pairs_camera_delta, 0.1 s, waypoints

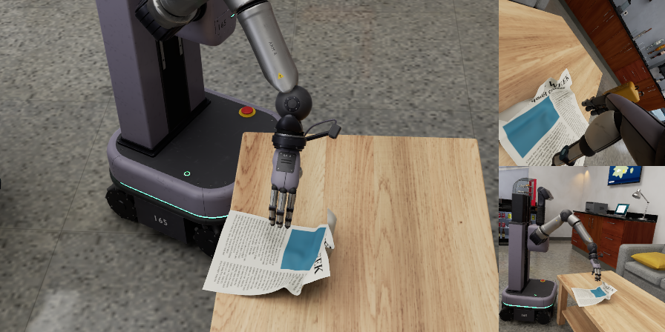R 77 77 1623, 0 73 68, -19 67 -72, 81, tips 13 -10 103, 18 89 104, 3 89 105, -11 90 102. Camera 1699, -5 -74 -67

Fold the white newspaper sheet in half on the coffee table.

position x=-5 y=+14 z=-15 rotation rx=+0.1 ry=+8.8 rz=+8.5 thumb thumb_x=+0 thumb_y=+0 thumb_z=+0 index index_x=+0 index_y=-1 index_z=+0 middle middle_x=+0 middle_y=+0 middle_z=+0 ring ring_x=+0 ring_y=+0 ring_z=+0
